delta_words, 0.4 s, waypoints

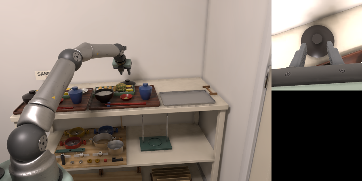R -84 418 1370, 13 79 60, 98 0 -21, 43. Base. Camera 1333, -1 37 93, 100 4 0

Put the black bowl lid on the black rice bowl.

R right 9 down 55 away 33 tipaway 0 B500500500
